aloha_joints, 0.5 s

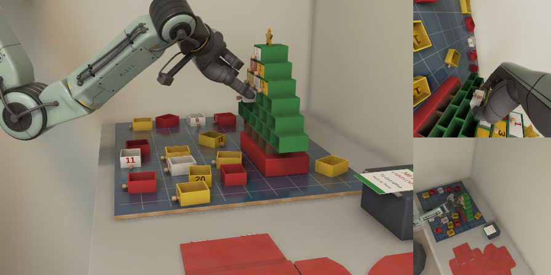R joints 21 18 110 50 -90 -109, 672 -49 168, 77 -4 -64, 4 100 -1, 23, tips 20 27 148, 20 85 150, 8 54 76, -14 51 67. Torso joints 636. Base. Camera 380 -938 363, 22 93 -31, 97 -23 -1
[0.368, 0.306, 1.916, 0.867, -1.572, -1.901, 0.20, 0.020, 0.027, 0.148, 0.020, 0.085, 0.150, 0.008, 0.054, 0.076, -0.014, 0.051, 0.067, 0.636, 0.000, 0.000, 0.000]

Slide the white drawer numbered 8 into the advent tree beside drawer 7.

[0.368, 0.305, 1.916, 0.868, -1.570, -1.903, 0.22, 0.020, 0.025, 0.149, 0.019, 0.087, 0.150, 0.008, 0.053, 0.076, -0.014, 0.051, 0.067, 0.636, 0.000, 0.000, 0.000]
